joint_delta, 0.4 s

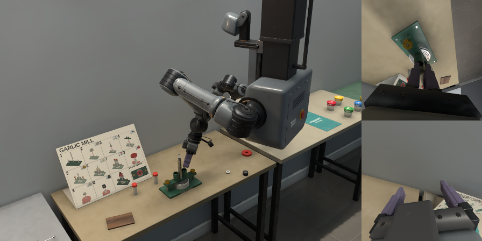R joints 20 49 -29 134 23 -100 2, 514 -337 1140, 71 -40 -58, -3 -84 54, 94. L joints 109 0 -132 113 -67 0 -131, 394 122 947, 15 35 -92, -56 80 21, 15. Torso joints 479. Base. Camera -520 1369 1919, 54 -72 -43, -81 -58 -4

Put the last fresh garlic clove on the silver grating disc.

L481488488490503475512497 B500500500
